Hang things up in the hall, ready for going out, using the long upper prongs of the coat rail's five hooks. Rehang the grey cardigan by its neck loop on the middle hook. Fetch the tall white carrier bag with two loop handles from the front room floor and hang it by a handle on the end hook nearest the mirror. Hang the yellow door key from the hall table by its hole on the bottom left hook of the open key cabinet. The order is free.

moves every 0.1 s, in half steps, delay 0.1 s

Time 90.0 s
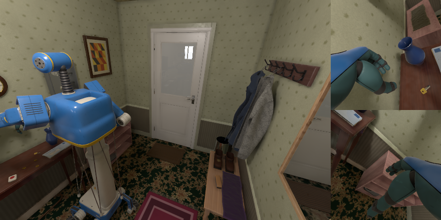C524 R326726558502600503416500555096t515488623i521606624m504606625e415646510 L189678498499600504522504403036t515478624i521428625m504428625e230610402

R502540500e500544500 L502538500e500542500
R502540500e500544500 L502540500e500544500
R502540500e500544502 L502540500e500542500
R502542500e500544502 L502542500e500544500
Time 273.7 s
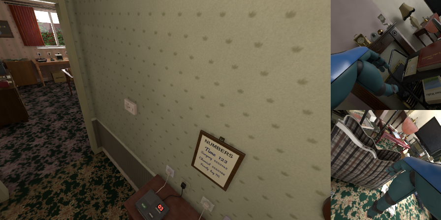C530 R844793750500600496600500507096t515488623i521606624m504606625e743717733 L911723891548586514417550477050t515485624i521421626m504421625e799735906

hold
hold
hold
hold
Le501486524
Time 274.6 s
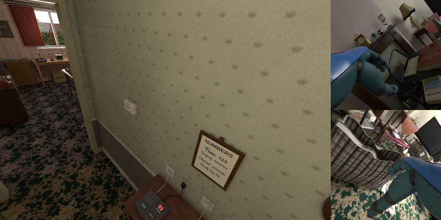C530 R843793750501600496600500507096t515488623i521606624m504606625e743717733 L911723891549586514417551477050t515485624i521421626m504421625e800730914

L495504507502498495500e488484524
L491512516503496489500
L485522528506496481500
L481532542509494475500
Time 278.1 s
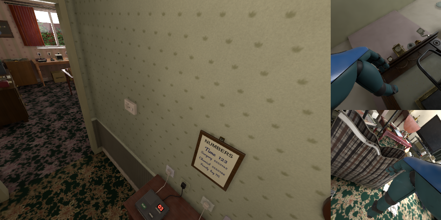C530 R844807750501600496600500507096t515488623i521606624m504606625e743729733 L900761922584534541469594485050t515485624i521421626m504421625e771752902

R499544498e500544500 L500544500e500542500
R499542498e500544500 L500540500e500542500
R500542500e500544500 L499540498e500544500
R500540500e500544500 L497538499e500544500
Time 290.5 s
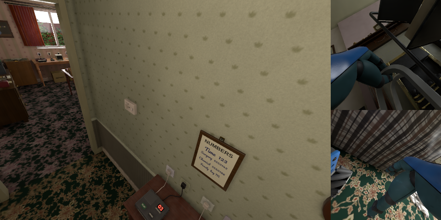C530 R844916750500600496600500507096t515488623i521606624m504606625e743839733 L935882940584534542469594485000t515458623i520449624m505454623e815851905

L499456498
L497448499e473508510
L497440499e474510507
L497434499e475508509
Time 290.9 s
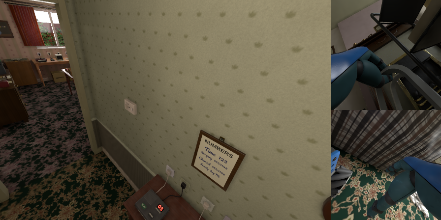C530 R844916750500600496600500507096t515488623i521606624m504606625e743839733 L935875939584534542469594485000t515458623i520449624m505454623e811852907

L497428499e477508508
L497422499e481508503
L499416498e486508499
L499414498e490508494
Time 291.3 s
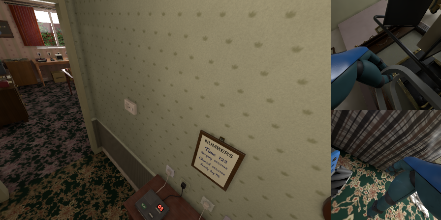C530 R844916750500600496600500507096t515488623i521606624m504606625e743839733 L935862940584534542469594485000t515458623i520449624m505454623e806853908

L499416498e496510488
L499414498e502510483
L496414497e508508480
L497414499
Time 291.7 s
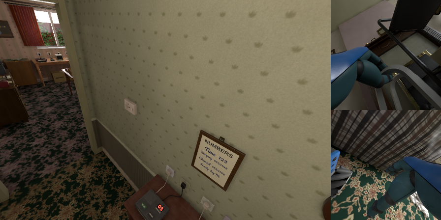C530 R844916750500600496600500507096t515488623i521606624m504606625e743839733 L935845940584534542469594485000t515458623i520449624m505454623e805855906

L497414499
L496414497
L494418492500502500500
L491428487
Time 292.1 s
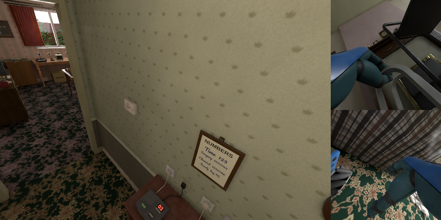C530 R844916750500600496600500507096t515488623i521606624m504606625e743839733 L935829940584534542469594485000t515458623i520449624m505454623e806854907

L486436482500502500500e490472546
L481440476500504500500e489474542
L475446470e485478535
L472452465500504500500e483482527
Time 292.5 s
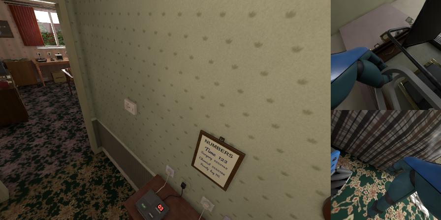C530 R844916750500600496600500507096t515488623i521606624m504606625e743839733 L932816936585534540469594485000t515458623i520449624m505454623e805848916

L469458460500506500500e481488524
L465462455499508498500e477492521
L460468451499508498500e475494518
L457470448500508500500
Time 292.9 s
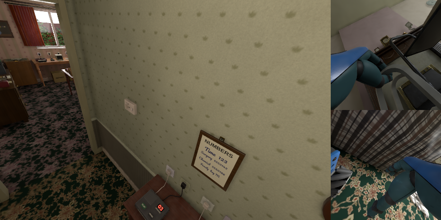C530 R844916750500600496600500507096t515488623i521606624m504606625e743839733 L926808928586534537469594486000t515458623i520449624m505454623e801846921

L458472446502508499500t503479490
L458472446502508499500
L458474447500508500500
L458472447500508500500
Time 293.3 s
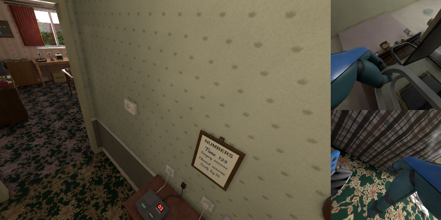C530 R843916750500600496600500507096t515488623i521606624m504606625e743839733 L918803917588534532468594488000t515458623i520449624m505454623e796845923

L462476450500506500500
L465476455500506500500e491494509
L469478460500506500500t503478490e494492510
L472480465500506500500e495494507
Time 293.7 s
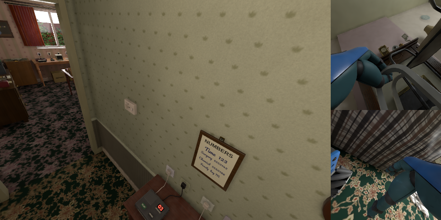C530 R844916750500600496600500507096t515488623i521606624m504606625e743839733 L910799907590534528467594490000t515457623i520449624m505454623e793845925

L478484471e497496504
L482484478500502500500
L486486482500502500500
L490490490
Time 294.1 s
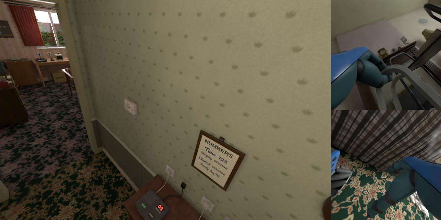C530 R843916750500600496600500507096t515488623i521606624m504606625e743839733 L906797901591534525467594490000t515457623i520449624m505454623e792844926

L494492494
L496494497
hold
hold
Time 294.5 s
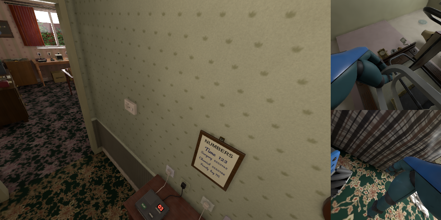C530 R844916750500600496600500507096t515488623i521606624m504606625e743839733 L905796900591534525467594491000t515457623i520449624m505454623e792844926

hold
hold
L496498497
hold
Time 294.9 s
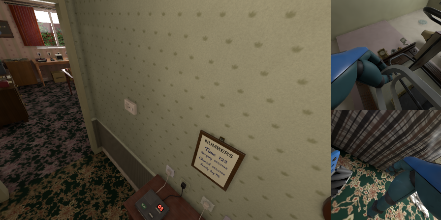C530 R844916750500600496600500507096t515488623i521606624m504606625e743839733 L905796900591534525467594491000t515457623i520449624m505454623e792844926

hold
hold
Le500514487
Le503540460
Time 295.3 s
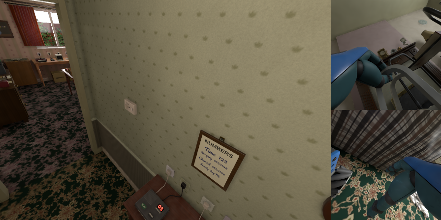C530 R844916750500600496600500507096t515488623i521606624m504606625e743839733 L905797899591534525467594491000t515457623i520449624m505454623e792844925

Le506558435
Le512558425
Le512552421
Le514546420
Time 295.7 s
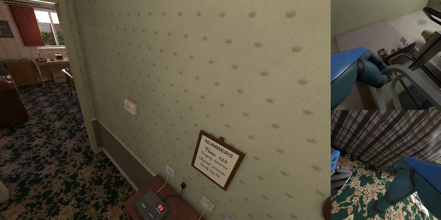C530 R844916750500600496600500507096t515488623i521606624m504606625e743839733 L905797900591534524467594491000t515457623i520449624m505454623e793854914

Le516540419
Le516534419
Le518528418
Le519522420
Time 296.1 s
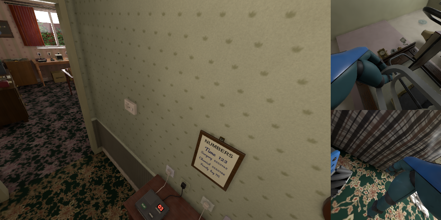C530 R844916750500600496600500507096t515488623i521606624m504606625e743839733 L905797900591534524467594491000t515457623i520449624m505454623e796863897

Le516514440
hold
hold
hold
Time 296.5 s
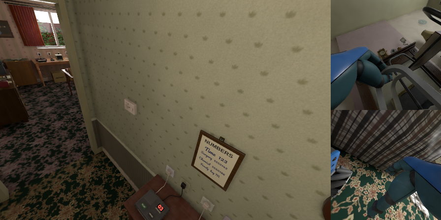C530 R844916750500600496600500507096t515488623i521606624m504606625e743839733 L905797899591534525467594491000t515457623i520449624m505454623e799866885

R498496501 L497492499
R498492501 L497488499
R500486500e500488500 L497482499e502488499
R499478498e502480499 L497476499e499480498
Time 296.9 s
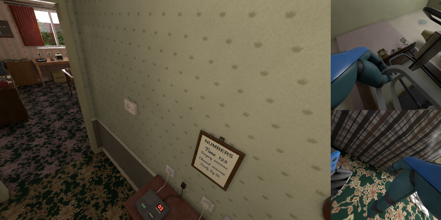C530 R843916750500600496600500507096t515488623i521606624m504606625e743839733 L905796900591534525467594491000t515457623i520449624m505454623e800865886

R499472498e500472500 L497470499e496472497
R499466498e500466500 L497464499e498468501
R500460500e500462500 L497456499e500460500
R500454500e500458500 L497450499e503456501
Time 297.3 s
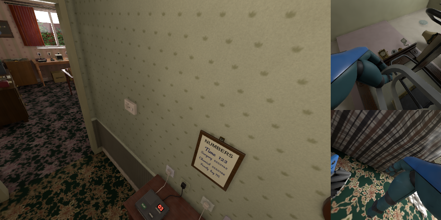C530 R843910750500600496600500507096t515488623i521606624m504606625e743834733 L905791900591534525467594491000t515457623i520449624m505454623e799860885

R498448501e499454498 L497444499e505454502
R497446499e497454499 L497442499e509454504
R498448501e497456499 L499444498e506456503
R500452500e500456500 L499450498e501456502
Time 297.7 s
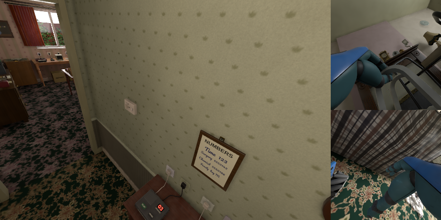C530 R843900750500600496600500507096t515488623i521606624m504606625e743824733 L905781900591534525467594491000t515457623i520449624m505454623e800851886

R500454500e502456499 L496452497e500456500
R499454498e500456500 L496452497e500456500
R500454500e500458500 L497450499e500456500
R500454500e500456500 L497450499e500454500
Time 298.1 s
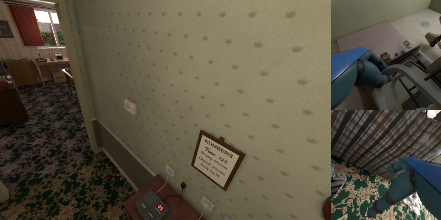C530 R843891750500600496600500507096t515488623i521606624m504606625e742815733 L905771899591534525467594491000t515457623i520449624m505454623e801842886

R500454500e500456500 L497450499e500454500
R497452499e500454500 L497448499e501454502
R497454499e500456500 L497450499e500456500
R500452500e500456500 L497450499e501456502
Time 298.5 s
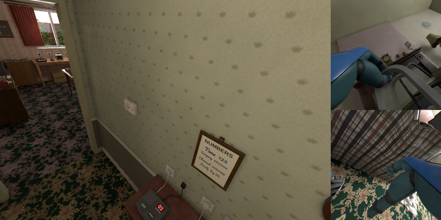C530 R843881750500600496600500507096t515488623i521606624m504606625e743806733 L905762900591534525467594491000t515457623i520449624m505454623e801832886

R500454500e500458500 L496452497e500456500
R500456500e500456500 L496452497e500456500
R497454499e500456500 L497450499e500456500
R499452498e500456500 L497450499e500456500
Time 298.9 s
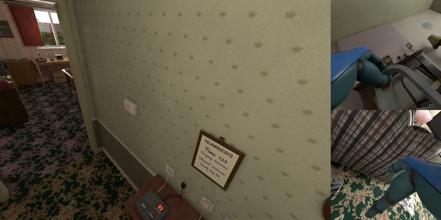C530 R844872750500600496600500507096t515488623i521606624m504606625e743797733 L905753899591534525467594491000t515457623i520449624m505454623e801823886

R499454498e500456500 L497452499e500456500
R500454500e500456500 L497450499e500456500
R498454501e500456500 L497450499e500456500
R498452501e500456500 L497448499e503456501
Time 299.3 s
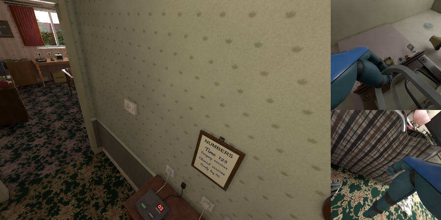C530 R844863750500600496600500507096t515488623i521606624m504606625e743787733 L905743900591534525467594491000t515457623i520449624m505454623e801814886

R497454499e500456500 L496450497e500456500
R499452498e500454500 L496448497e501456502
R499454498e500456500 L497452499e498456501
R500454500e500456500 L497450499e500456500
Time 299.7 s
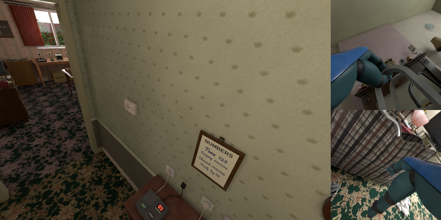C530 R843854750500600496600500507096t515488623i521606624m504606625e742778733 L905734900591534525467594491000t515457623i520449624m505454623e801804886

R498454501e500456500 L497450499e500456500
R497452499e500454500 L496448497e501456502
R497452499e500454500 L496450497e500456500
R499454498e500456500 L497452499e500456500
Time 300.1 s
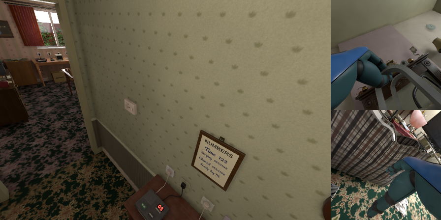C530 R844844750500600496600500507096t515488623i521606624m504606625e743769733 L905725900591534525467594491000t515457623i520449624m505454623e801795886

R499456498e500458500 L497454499e497458499
R499454498e500456500 L497450499e500456500
R498454501e500456500 L495450498e500456500
R498454501e500456500 L495448498e501456502
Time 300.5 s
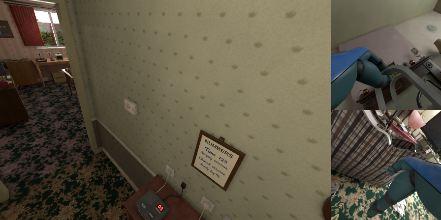C530 R844835750500600496600500507096t515488623i521606624m504606625e743759733 L905716900591534525467594491000t515457623i520449624m505454623e801786886

R497454499e500456500 L497450499e501456502
R497452499e500456500 L497450499e501456502
R497454499e500456500 L497452499e500456500
R499458498e500458500 L496454497e497458499
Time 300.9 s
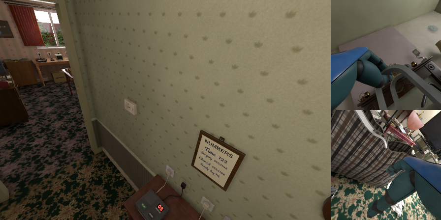C530 R844826750500600496600500507096t515488623i521606624m504606625e742750733 L905706900591534525467594491000t515457623i520449624m505454623e801777886

R499462498e503460501 L496458497e494460497
R499468498e503462501 L496464497e491462496
R497474499e501472502 L497472499e494472497
R498480501e500482500 L497480499e497484499
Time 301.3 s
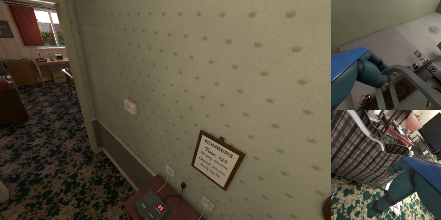C530 R844818750500600496600500507096t515488623i521606624m504606625e743742733 L905699899591534525467594491000t515457623i520449624m505454623e800768885

R498488501e500492500 L496486500e501492502
Le501498502
hold
L496492497
